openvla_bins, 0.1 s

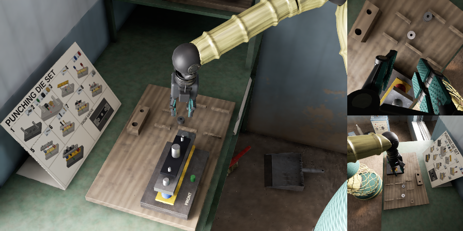R 28 -26 1277, -5 57 82, 100 4 3, 42. Camera 1080, -1 -69 -72

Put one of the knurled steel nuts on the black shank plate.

130 122 141 125 138 138 97
